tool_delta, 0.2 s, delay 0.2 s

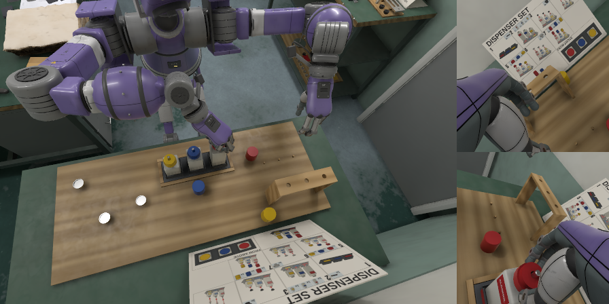R 10 605 314, 0 100 1, 87 1 -49, 33, tips 15 23 124, 24 72 125, 6 71 125, -10 41 58. L 253 526 353, 0 100 0, -7 0 100, 50, tips 15 -14 124, 24 -79 125, 6 -79 125, -10 -40 66. Base. Camera 766, 6 90 42, 100 -7 0

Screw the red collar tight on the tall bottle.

R501501500500500601485t504528491i498484496m500485495r500501499 L500500500500500500501t501500500r500500500 B500500500
